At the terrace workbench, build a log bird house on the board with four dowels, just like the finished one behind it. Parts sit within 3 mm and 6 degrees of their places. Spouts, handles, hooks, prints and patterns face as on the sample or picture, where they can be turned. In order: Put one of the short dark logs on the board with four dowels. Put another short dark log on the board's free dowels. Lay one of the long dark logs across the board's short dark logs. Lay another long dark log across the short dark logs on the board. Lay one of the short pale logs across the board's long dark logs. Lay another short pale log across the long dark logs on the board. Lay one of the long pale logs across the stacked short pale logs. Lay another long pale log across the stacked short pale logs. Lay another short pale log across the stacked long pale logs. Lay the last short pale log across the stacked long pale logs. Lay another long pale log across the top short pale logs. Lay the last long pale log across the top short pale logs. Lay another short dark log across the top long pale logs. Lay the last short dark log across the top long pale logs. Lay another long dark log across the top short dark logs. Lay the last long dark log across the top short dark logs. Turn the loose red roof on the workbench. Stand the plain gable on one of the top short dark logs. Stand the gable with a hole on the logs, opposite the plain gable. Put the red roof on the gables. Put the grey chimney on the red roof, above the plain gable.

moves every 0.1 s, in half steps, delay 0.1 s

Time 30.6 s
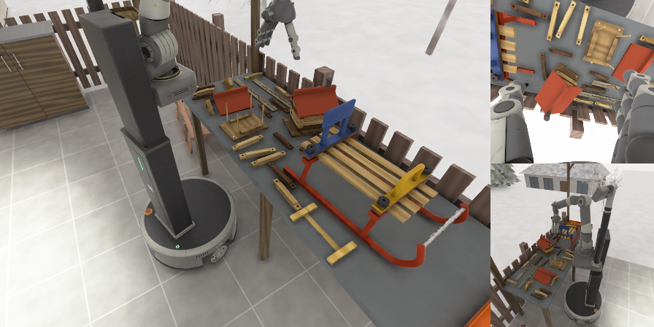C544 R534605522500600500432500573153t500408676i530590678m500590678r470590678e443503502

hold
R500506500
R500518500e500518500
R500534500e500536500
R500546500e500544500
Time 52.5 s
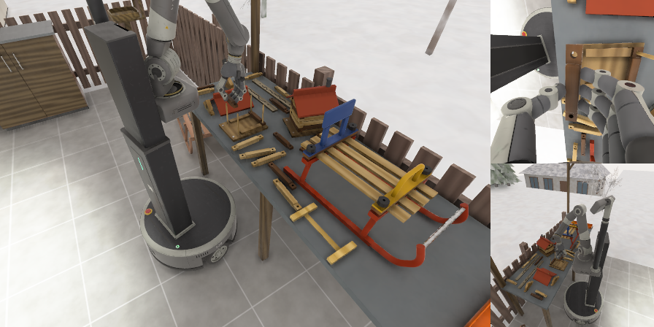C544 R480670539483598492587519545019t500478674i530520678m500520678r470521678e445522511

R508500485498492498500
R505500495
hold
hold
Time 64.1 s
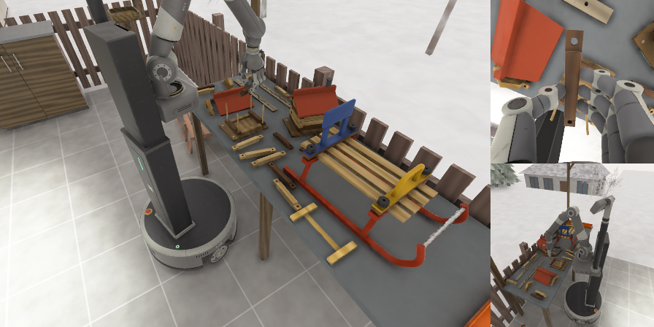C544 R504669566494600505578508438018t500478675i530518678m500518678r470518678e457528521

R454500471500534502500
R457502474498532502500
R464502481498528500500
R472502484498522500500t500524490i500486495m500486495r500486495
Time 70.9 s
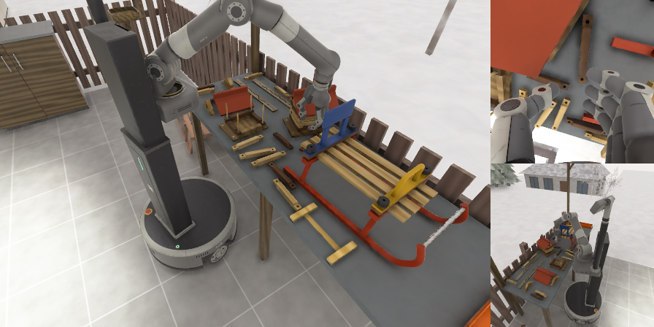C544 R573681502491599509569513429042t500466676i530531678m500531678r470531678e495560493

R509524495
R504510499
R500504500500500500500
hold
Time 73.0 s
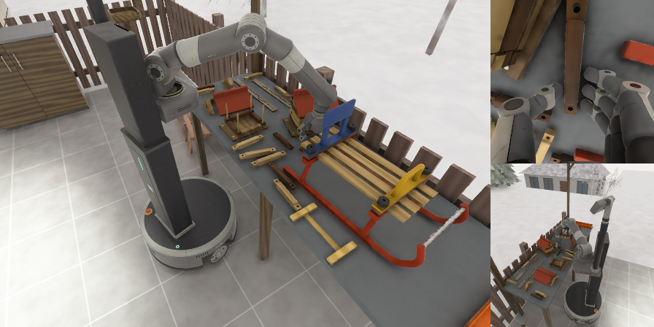C544 R576712501491599509570512429032t500472676i530527678m500527678r470527678e506581491

Rt500505500m500494500r500494500
Rt500506500i500494500m500494500r500494500
Rt500502499i500499499m500499499r500499499
Rt500511496i500495498m500495498r500495498
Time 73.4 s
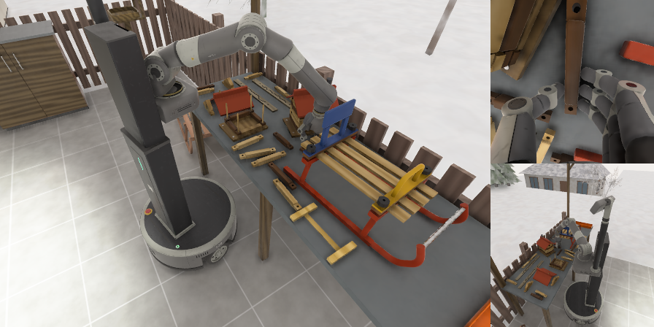C544 R576712501491599509570512429022t500476676i530521678m500521679r470521679e506581491

Rt500521491i500490496m500490496r500490496
Rt500527488i500486495m500486495r500486495
Rm500485495r500485495
Ri500485494m500484494r500484494
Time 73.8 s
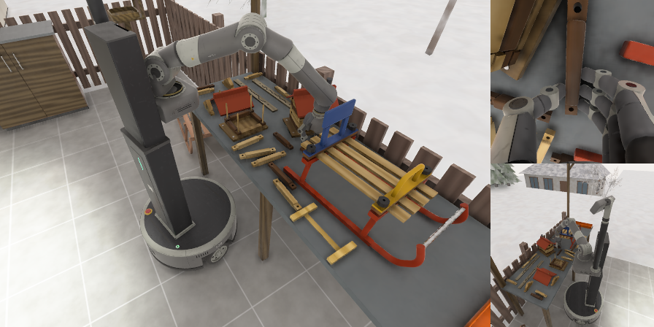C544 R576712501491599509570512429018t500479675i530520678m500520678r470520678e506581491

hold
hold
R500494500
R498488498
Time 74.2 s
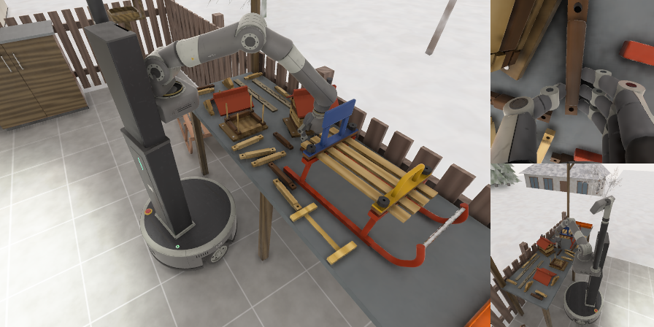C544 R576712501491599509570512429018t500480675i530520678m500520678r470520678e506581491

R495488489
R491494481
R489498480
R492498487
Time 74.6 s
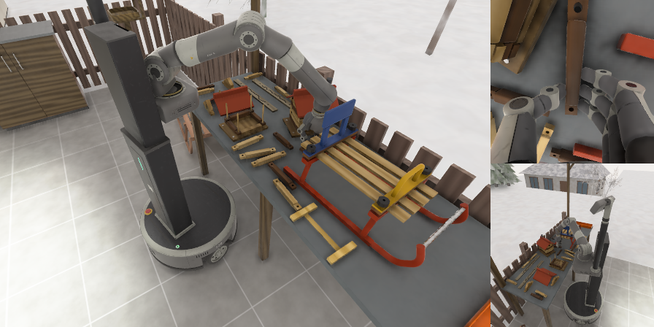C544 R575710498491599509570512429018t500480675i530520678m500520678r470520678e505579490

R497488494
R496474497
R490452497
R481436491
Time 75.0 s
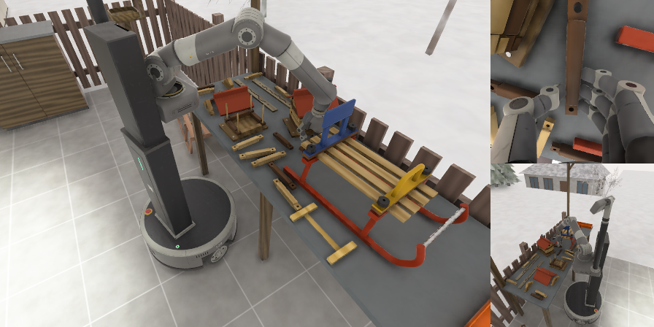C544 R573706496491599509570512429018t500480675i530520678m500520678r470520678e503576489

R460428482500502500500
R437430473500504500500
R422432469500506500500
R417434472500506502500e431420486
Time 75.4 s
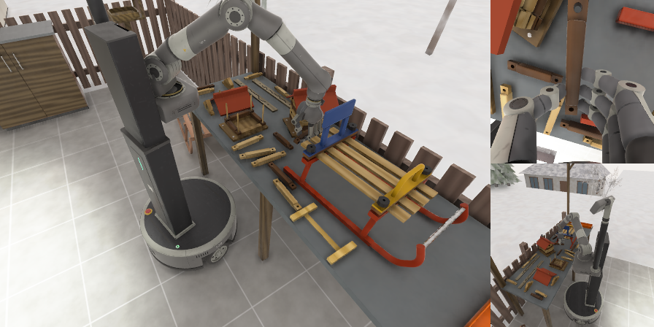C544 R563691492493599509568511428018t500480675i530520678m500520678r470520678e494561488

R416434478498506502500e428424492
R415436486500506502500
R408444495500506502500
R403454502500506502500
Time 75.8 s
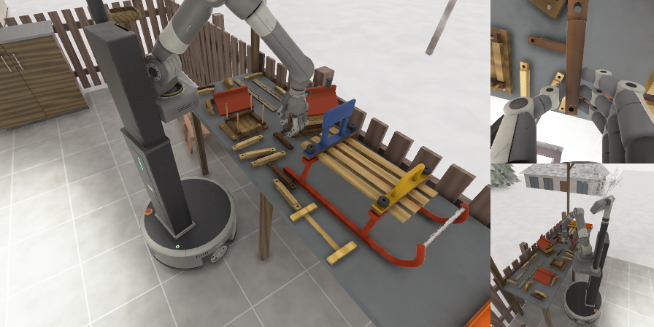C544 R542676488494599508564510424018t500480675i530520678m500520678r470520678e474540487

R400470518500508502500
R401486532498510502500
R406492549498510502500
R414492565500508502500
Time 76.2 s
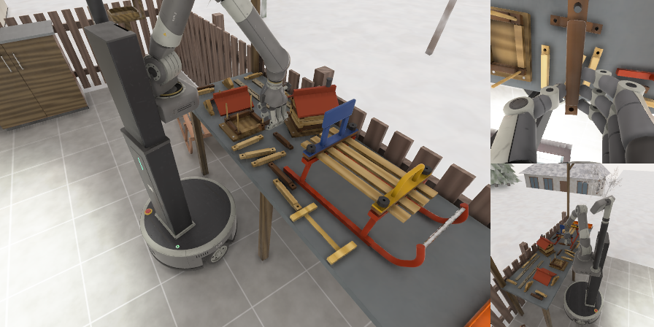C544 R522671493494600507560509420018t500480675i530520678m500520678r470520678e461531492

R425494576500508500500
R433494586500508500500
R445494591500506502500
R453496592500506502500
